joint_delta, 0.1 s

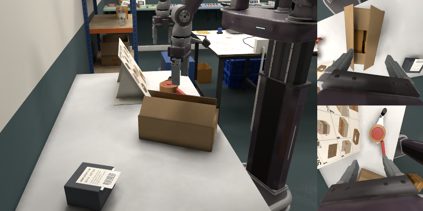R joints 30 27 26 107 0 19 -109, 360 -359 1075, 1 0 -100, -98 18 -1, 70. L joints -17 58 2 84 0 35 -34, 514 52 1038, 0 0 -100, 77 64 0, 94. Torso joints 910. Base. Camera 1057 887 1397, -43 -79 -43, -88 48 -1

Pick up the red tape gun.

R498507497492499505503500 L500508497489500507500500 B450513515
